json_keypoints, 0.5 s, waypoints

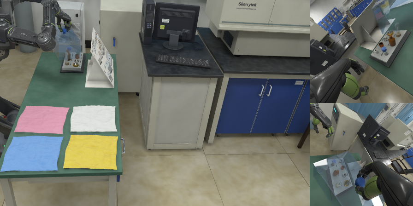R 414 -116 1111, -2 1 -100, 90 44 -1, 22, tips 15 27 124, 26 63 125, 6 66 126, -10 43 56, -22 42 51. L 448 257 983, 0 0 -100, -81 59 0, 42, tips 15 -18 124, 24 -75 125, 6 -76 125, -10 -40 66, -21 -40 59. Base. Camera 217 -2219 1918, 33 77 -55, 94 -34 9
{"right": {"points": [416.2, -117.0, 1231.5, 395.4, -124.9, 1111.7, 432.8, -106.5, 1111.3], "thumb": [15.2, 27.3, 124.1], "index": [25.6, 62.6, 124.9], "middle": [6.2, 65.5, 125.6], "ring": [-10.0, 43.2, 55.8], "little": [-21.9, 41.8, 51.0]}, "left": {"points": [448.5, 257.6, 1102.5, 423.3, 275.6, 982.5, 473.4, 238.7, 982.6], "thumb": [14.9, -18.1, 124.2], "index": [23.9, -75.1, 125.2], "middle": [5.8, -75.5, 125.1], "ring": [-9.7, -40.3, 65.7], "little": [-21.5, -39.5, 59.5]}, "base": [0.0, 0.0, 0.000]}

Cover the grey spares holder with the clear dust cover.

{"right": {"points": [477.3, -9.8, 1226.1, 464.5, -11.0, 1106.1, 491.0, -7.8, 1106.2], "thumb": [21.0, 63.3, 108.0], "index": [21.2, 44.1, 117.2], "middle": [5.1, 46.4, 116.6], "ring": [-10.2, 42.9, 55.7], "little": [-21.5, 41.6, 51.2]}, "left": {"points": [448.4, 258.5, 1102.4, 423.1, 276.6, 982.3, 473.5, 239.4, 982.4], "thumb": [14.7, -18.0, 124.0], "index": [23.9, -74.7, 125.2], "ring": [-9.8, -40.2, 65.5], "little": [-21.4, -39.6, 58.8]}, "base": [0.1, 0.0, 0.000]}
